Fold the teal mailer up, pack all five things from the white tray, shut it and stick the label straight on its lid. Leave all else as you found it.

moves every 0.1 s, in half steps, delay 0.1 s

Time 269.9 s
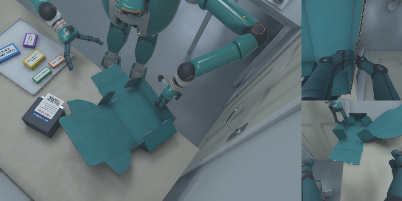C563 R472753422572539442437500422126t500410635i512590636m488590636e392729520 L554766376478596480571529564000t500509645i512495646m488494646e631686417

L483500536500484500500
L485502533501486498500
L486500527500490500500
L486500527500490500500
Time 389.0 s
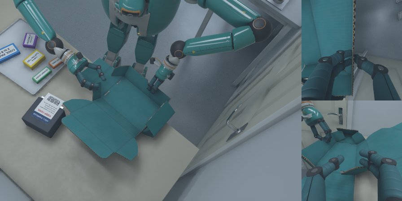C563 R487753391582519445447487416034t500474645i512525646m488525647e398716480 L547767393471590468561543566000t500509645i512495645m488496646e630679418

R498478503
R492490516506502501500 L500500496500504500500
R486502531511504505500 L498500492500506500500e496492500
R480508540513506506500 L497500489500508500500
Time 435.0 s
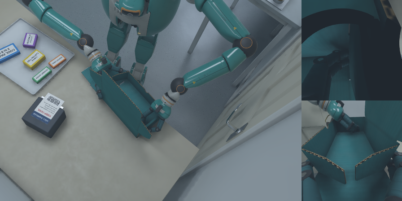C563 R505769395562534430426498433126t500412637i512585639m488584641e409736479 L539772348451565442570489429004t500510644i512488645m488489646e626700413

Rt500505503
Rt500505503i500497502
Rt500506504i500496502m500493503 L498520496
Ri500497502
Rt500506503i500498501m500494503
Rt500504502i500499500m500496502 Lt500486493i500509496m500511495
Rt500503502i500500501m500497502 Lt500495498i500503499m500504499
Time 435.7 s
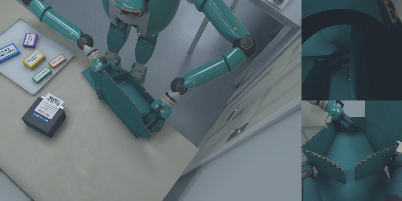C563 R505769395562534430426498433126t500412637i512585639m488584641e409736479 L539772348451565442570490429005t500511644i512488645m488489646e627701413

Ri500500501 Lt500501500i500499500m500499500
Rt500505503i500498501m500495502 Lt500502500i500498500m500498500
Rt500504502i500498501m500496502 Lt500503500i500496500m500496500
Rt500503501i500499500m500497501 Lt500503500i500495500m500495500
Rt500501501m500498501 L500520493i500497500m500496500
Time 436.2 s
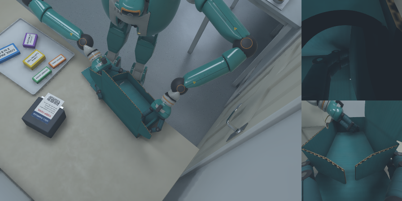C563 R505769395562534430426498433126t500412637i512586639m488584641e409736479 L539772348450564442570490429012t500515644i512485645m488486646e627701414

Lt500502499i500500501
Rt500504502i500498501m500496502 Lt500502500m500497500
Rt500505503 Lt500503500i500499501
Rt500504502 Lt500503501i500498501m500497500
Lt500503501i500497501
hold
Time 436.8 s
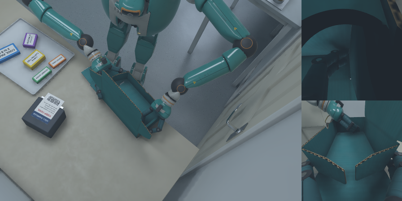C563 R505769395562534430426498433126t500412637i512586639m488584641e409736479 L539772348449564442570491429021t500519645i512482646m488481646e627701414

hold
L500518493500500504500
L498516492504500500500i500499500
Ri500497501m500495502 L497512493507498500500
L499508495509498496500i500497501
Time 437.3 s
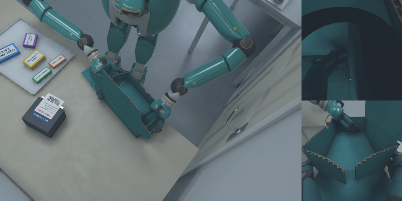C563 R505769395562534430425498433126t500412637i512586639m488584641e409736478 L538772348450566444570492429021t500520645i512483646m488481646e625699412

L499506497511500493500
Rt500505503i500497502m500494503 L499504497511500493500i500496502
Rt500508504i500496502m500493503 L500504500508500495500i500495502
Rt500509505i500495503m500493504
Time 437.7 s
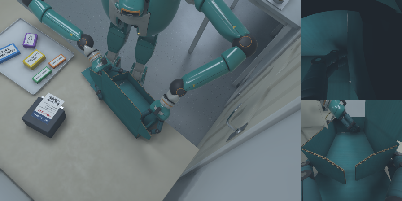C563 R505769395562534429425498433126t500412637i512585639m488583641e409736478 L538772348453572449570495429021t500520645i512483646m488481646e622694410

Rt500508505 Li500495502
Rt500507504
Rt500505503i500497502m500493503
R501506498t500504502i500498501m500496502 Li500495501
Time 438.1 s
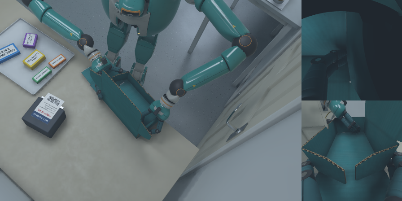C563 R505769395562534430425498433126t500412637i512585639m488584641e409736479 L538772348454573450570495429022t500520645i512481646m488481646e622694410

R501508498t500502501i500499500 L501506498
R500508500t500501501m500498501
R500508500i500500501
R501510498t500501501i500500501
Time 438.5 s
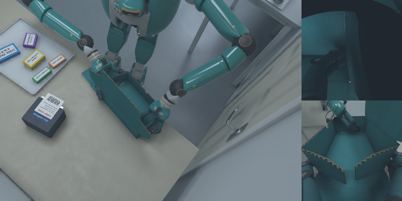C563 R505770395562534429425498433126t500411637i512585639m488584641e409737479 L538772348454573450570495429022t500520645i512480646m488481646e622694410

R501508498m500498501
Rt500502501i500499501m500498501 Li500498501
R502506501t500501501i500499500
Rm500498501
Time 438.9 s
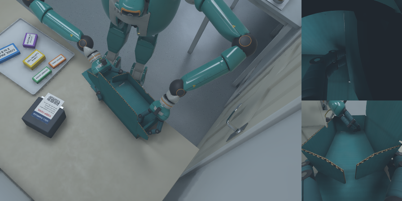C563 R505771395562534429425498433126t500410636i512588638m488584640e410737479 L538772348454573450570495429023t500520645i512479646m488481646e622694410

hold
Rt500502501m500498501
R501502498i500499501 L501502498498500499500t500497501i500498501m500503501
L500496500494502499500t500496500i500499500m500504500
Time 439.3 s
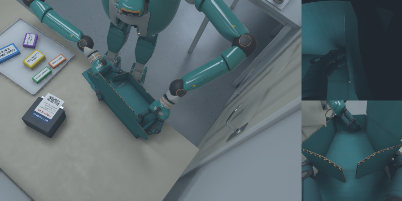C563 R505772395562534430426498433126t500409636i512589637m488585640e410737479 L538772348454573450570495429023t500520645i512480646m488481646e622694410

L500490500489504498500t500496500m500504500
L503490499488502500500t500495500i500501500m500505500
Ri500498501 L502494501487500502500t500498499i500504499m500502499
L500498500489500503500t500495498i500506499m500504499
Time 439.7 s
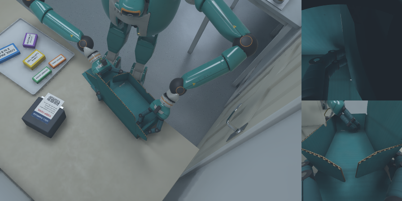C563 R505772395562534430426498433126t500409636i512590637m488585640e410737479 L538771348453569445569490428019t500516646i512478647m488483647e625696412

L500500500m500504498
Lt500494498m500504499
Ri500498501 L500500500499500502500
Rt500503502i500497502
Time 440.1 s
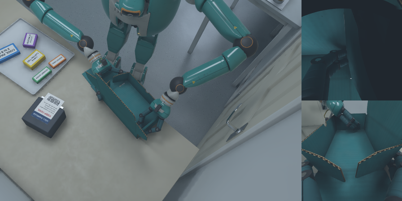C563 R505772395562534429425498433126t500409636i512589637m488585640e410737479 L538770348452567443569488428014t500515645i512482646m488486646e625698412

Ri500496502 Lt500495498
Lm500503499
hold
L499502502
L499504502
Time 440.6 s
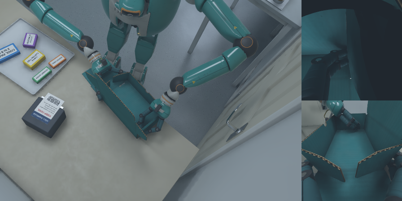C563 R505772395562534429425498433126t500409636i512589637m488585640e410737479 L538770348452567443569488428013t500515645i512483646m488486646e625698412

hold
Rt500504502 Lt500495498
hold
Ri500496502
Rt500506504i500493504m500496503 L499500502503502502500t500497499i500501500m500501500
Rt500509505i500491505m500493504 L499500502507502504500t500501500i500499500m500500501
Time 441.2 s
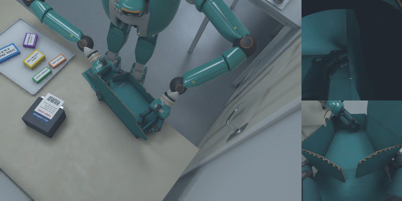C563 R505772395562534429425498433126t500409635i512588637m488585640e410738479 L538771348452567443569488428013t500515645i512483646m488487646e625697412

Rt500510506i500490505m500492504 L496500502510500506500t500502500i500498500m500498500
Rt500508505i500493504m500494503 L496500502512500507500
Rt500504503i500497502m500496502 L496498502510502506500
Rt500502501i500500501m500498500 L496500502511502505500
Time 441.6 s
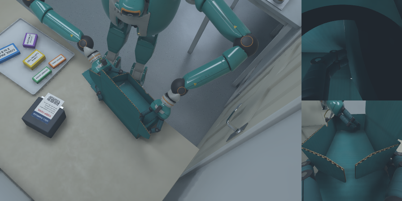C563 R505772395562534429425498433126t500412637i512584639m488583641e410738479 L538771348449569449568497427020t500519646i512480646m488485646e624695412

Rt500502501 L496500502513502506500t500496499
Rt500501501i500500499m500498501 L495498504512502507500t500495499
Rt500501500i500499500 L496498502509500505500t500494498
Ri500499500m500499501 Lt500492498
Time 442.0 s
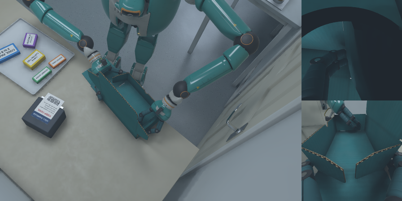C563 R505772395562534429425498433126t500410636i512587638m488584640e410738479 L537770349445570455568506427022t500521646i512480646m488484646e623691411

Rt500502501i500499501 Lt500491497i500502499
Rt500503502i500498501m500497501 Lt500491497
Rt500507504i500494503m500494503 Lt500491497m500502500
Rt500511506i500491505m500492504 Lt500491497
